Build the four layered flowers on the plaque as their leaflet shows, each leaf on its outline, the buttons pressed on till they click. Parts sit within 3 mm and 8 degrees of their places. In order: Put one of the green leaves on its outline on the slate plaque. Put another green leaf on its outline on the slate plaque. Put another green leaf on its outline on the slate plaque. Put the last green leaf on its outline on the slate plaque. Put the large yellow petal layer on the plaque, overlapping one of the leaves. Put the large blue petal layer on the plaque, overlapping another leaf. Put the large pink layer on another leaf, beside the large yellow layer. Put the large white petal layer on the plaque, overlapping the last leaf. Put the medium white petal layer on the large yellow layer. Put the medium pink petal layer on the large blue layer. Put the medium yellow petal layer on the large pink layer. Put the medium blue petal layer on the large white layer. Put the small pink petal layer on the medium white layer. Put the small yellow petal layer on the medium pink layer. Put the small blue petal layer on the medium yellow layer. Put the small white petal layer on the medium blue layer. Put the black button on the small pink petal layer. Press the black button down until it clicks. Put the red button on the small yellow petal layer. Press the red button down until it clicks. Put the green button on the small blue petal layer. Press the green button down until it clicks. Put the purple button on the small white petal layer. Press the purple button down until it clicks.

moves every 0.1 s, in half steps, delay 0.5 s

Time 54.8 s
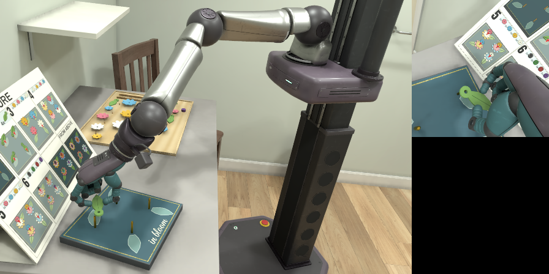C528 R453638408499600501405500468012t518527607i518564608m506545562r490542556l478542551e505551497

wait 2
R500498503
R496500501499502498500
R492502499499502496500
R492504499
R493506500
R494508502
hold
R497506502
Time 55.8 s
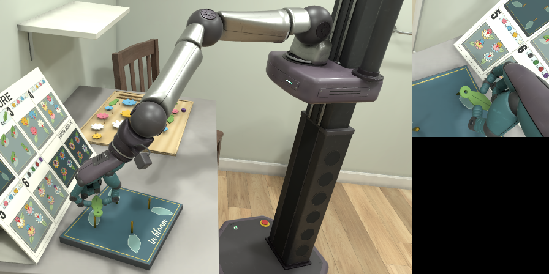C528 R452639408500600501405500468012t518527607i518564608m506545562r490542556l478542551e505552496

R500506503
R502506503
R502504503
hold
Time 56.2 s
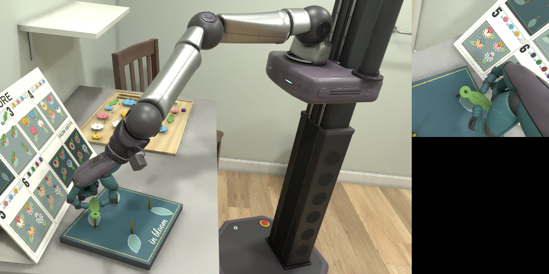C528 R451640408501600501405501469012t518527607i518564608m506545562r490542556l478542551e506554495

hold
hold
hold
R501502502500502500500
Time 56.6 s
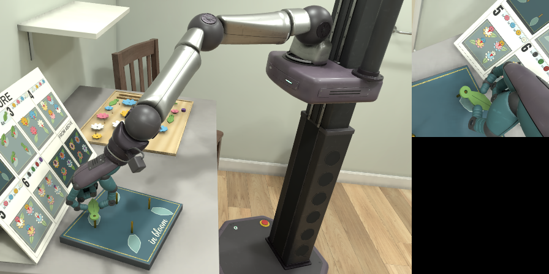C528 R451641408501600501405501469012t518527607i518564608m506545562r490542556l478542551e506554495

R501506502
R501510502
R500512503
R500512503
R500514503
R502514503
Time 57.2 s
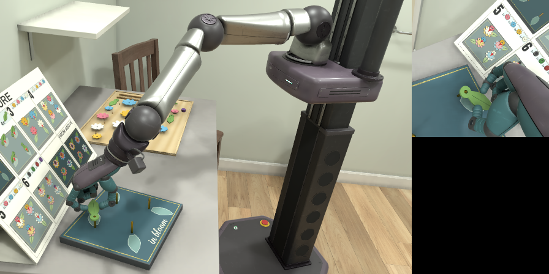C528 R451642408501600501405502469012t518527607i518564608m506545562r490542556l478542551e506555495

R502514503
R502514503
R501512502
R501512502
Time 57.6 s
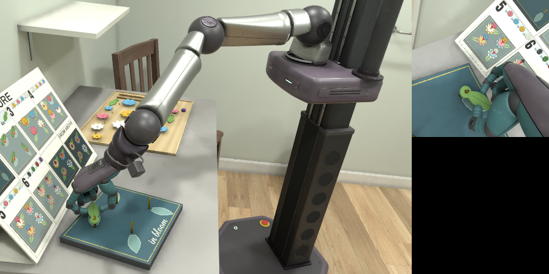C528 R451644408501600501405502470012t518527607i518564608m506545562r490542556l478542551e507556494

R501512502t501507497i501493497r500501500
Rt500503499i500497499
R501502502t500499500i500501500r500499500
Rt500496501i500503500r500499500
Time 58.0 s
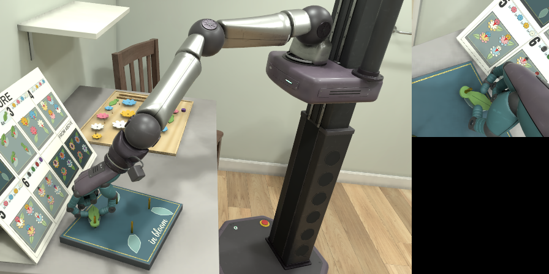C528 R451647408501600501405502470012t518527607i518564608m506545562r490542556l478542551e507558494

Rt500494500i500505500
Rt499496500i499507500m500499505r500499502l500499501
Rt499498499m500499506r500499506l501498505
Rt499500499i499502499m500500506r500499505l500499504
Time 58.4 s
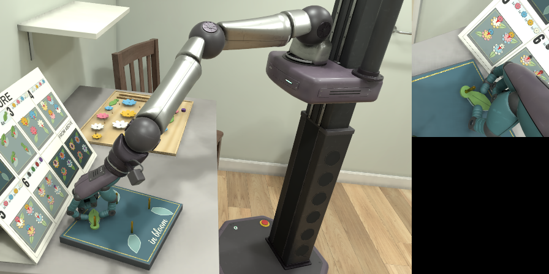C528 R451648408501600501405502469013t518527608i518564608m506545562r490543556l478542551e507559493

Rm500500506l500499503
R502496503m500500505r500500502l501498503
R502484503m500499505r500500502l501498503
R501468504t500501500r500500505l501500504
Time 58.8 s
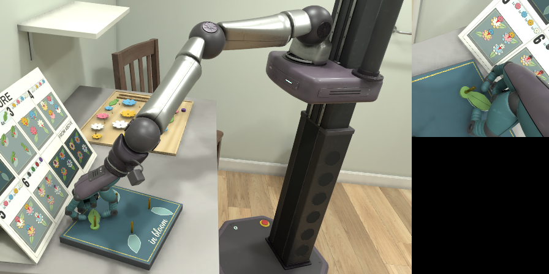C528 R451648407501600501405502470020t517522607i517571608m506544566r490541558l478541552e508559493

R502442509t500503499i500497499m500500501r500500503l500501502
R504422519t500502500i500498500r500500502l500501502
R511424552500502500500t500503499i500497499l500501500e474440568
R519440588t501501500i500500501l500500501e466442598
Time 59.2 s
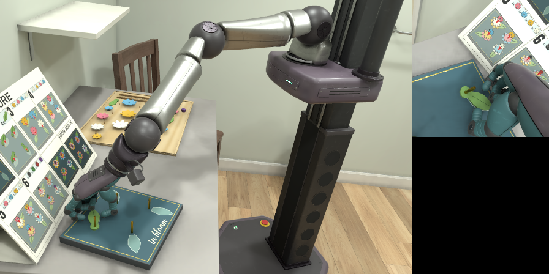C528 R451647408501600501405501470020t516522607i517571608m506544573r490540563l479538557e507559493

R527462622t500501500i500498500l500500499
R532480641500502500500t500499501i500501501m500500501l500499500
R535490652t500499500
R536496653500504500500i500501500e491458634
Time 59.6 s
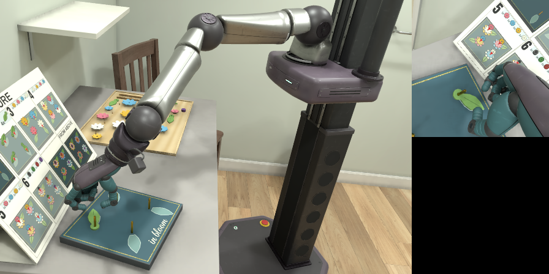C528 R451638410501600501405501470017t517525606i517569607m506544574r490540566l479539559e505551498

R536500656e500466636
R536502656e509468634
R536510653e515478629
R535518652500502500500e523480626
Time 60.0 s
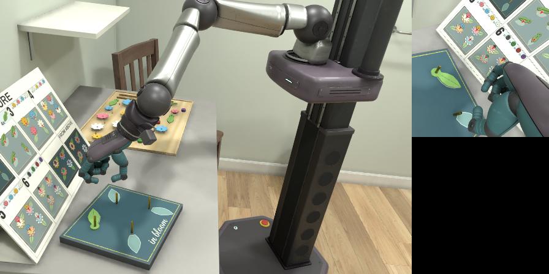C528 R456633432500600500404500471017t517525606i517569608m506544574r490540566l478539559e500542517

R536522653502504499500e529490624
R535522652
R536518653499504498500
R535514652e553486620
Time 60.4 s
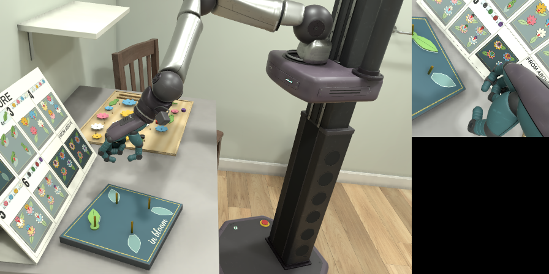C528 R460634453500600500404500472017t517525606i517569608m506544575r490540566l478539559e501537539

R536512653500504500500e562486621
R538512652e569488618
R538512652500504500500e576488610
R535512652e584484607
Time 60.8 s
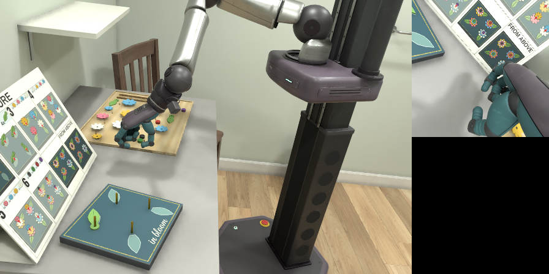C528 R466638480500600500403500474017t517525606i517569608m506544575r490540566l478539559e506535558

R535512652e590484600
R535512652500502500500e596484593
R538512652500504500500e601484587
R536510651e603482580
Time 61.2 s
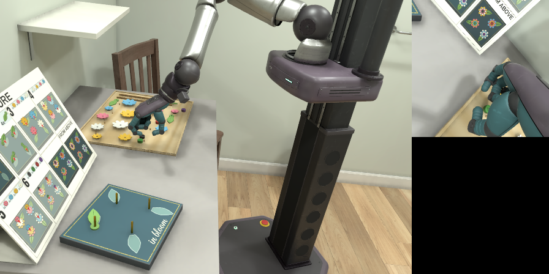C528 R471640503500600500403500476017t517525606i517569608m506544575r490540566l478539559e516533577

R536508653e606478570
R535506649500502500500
R533508640500502500500
R531508624
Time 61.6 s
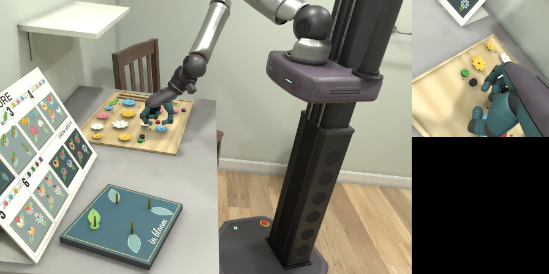C528 R476642527500600500403500477017t517525606i517569608m506544575r490540566l478539559e531530593

R524510595500502500500
R517512562
R509510536
hold
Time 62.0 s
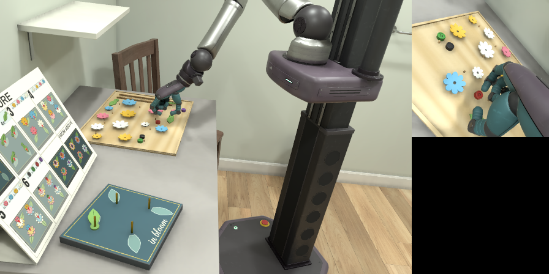C528 R480643548500600500402500478017t517525606i517569608m506544575r490540566l478539559e547527603

R502502506
hold
hold
hold
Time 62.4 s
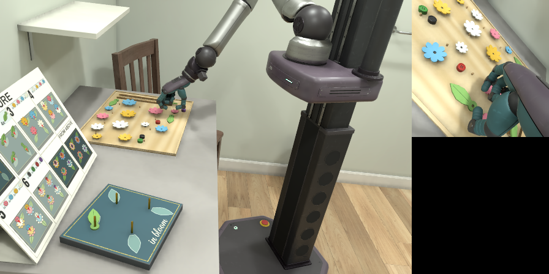C528 R483645561500600500402500479017t517525606i517569608m506544575r490540566l478539559e554526606

hold
hold
R502500496
R501500494
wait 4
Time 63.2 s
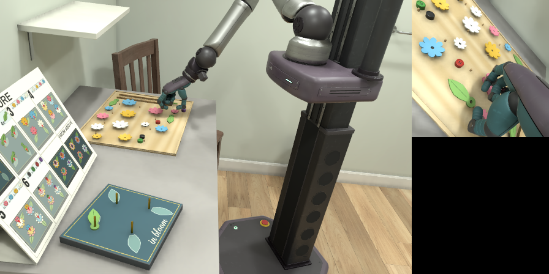C528 R483645561500600500402500479017t517525606i517569608m506544575r490540566l478539559e555527606

R502510499
R502522499
R500534500
R501538502
R502532499
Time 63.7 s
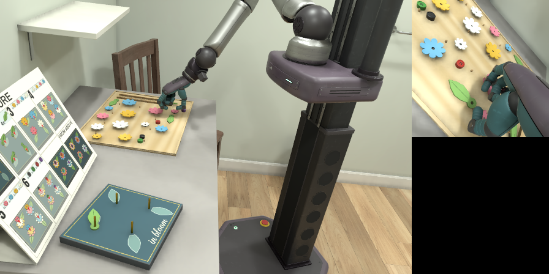C528 R483645561500600500402500479017t517525606i517569608m506544575r490540566l478539559e554527606

R502522499e502530506
R502512499e504520505
hold
hold
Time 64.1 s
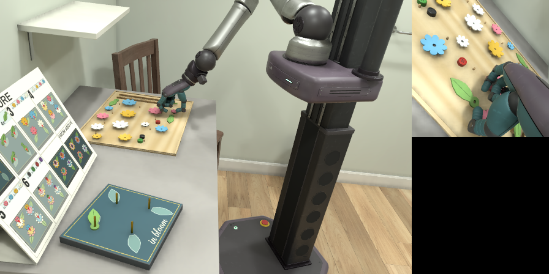C528 R483650561500600500402500479017t517525606i517569608m506544575r490540566l478539559e554531607

Rt500505500i500495500
hold
hold
Ri501495500
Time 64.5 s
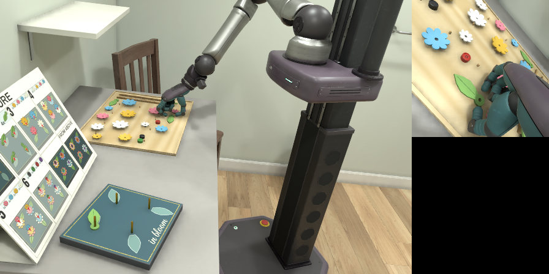C528 R483652561500600500402500479017t517525606i517569607m506544575r490540566l478539559e554535608

Ri501495500
Rt501501500
Rt500503500i500495500
Rt500504500i500495500
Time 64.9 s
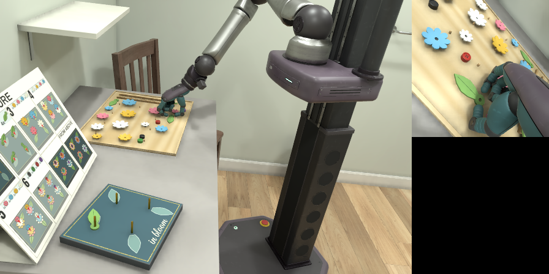C528 R483652561500600500402500479010t517529606i517565608m506544575r490540566l478539559e554535608

Rt500500499i500499500
Rt501503498i501497498m500500498r500500499l501501499
Rm500500497r500500497l501501498
Rt501504499i501496498m500500497l501500497
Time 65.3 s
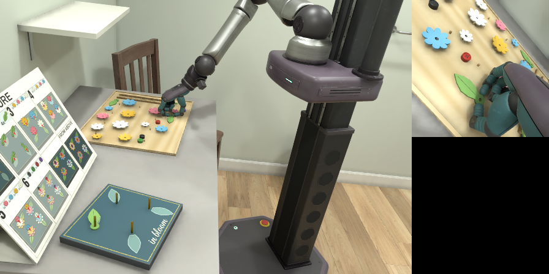C528 R483652561500600500402500479007t517530606i518560608m506544575r490540566l478539559e554535608

Ri501495498m500500497r500500497l500500497
Ri501494497m500500497r500500497
Rt500504498i501493497m500500497l500501498
hold
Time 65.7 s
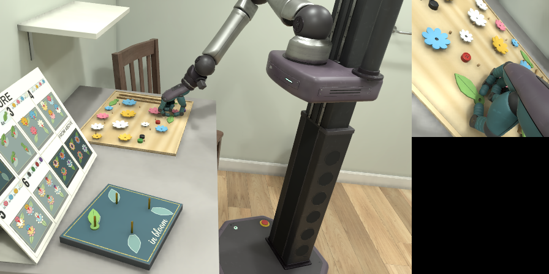C528 R483652561500600500402500479006t518532606i518561608m506544572r490540564l479540558e554535608

Rt500506498i501492496m500500497r500501498l500501498
hold
Rt500507497i501491495m500500497r500501497l500501498
R502500499
